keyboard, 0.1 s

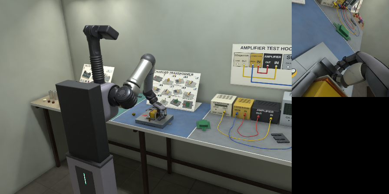R 67 720 1529, 0 100 0, 85 0 -53, 11, tips 12 26 105, 20 49 106, 4 50 105, -9 36 47. Base. Camera 766, -2 35 94, 100 6 0

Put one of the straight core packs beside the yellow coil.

> x11 thumb -1 -7 1 index 1 4 1 middle 0 4 1 ring 0 -2 0
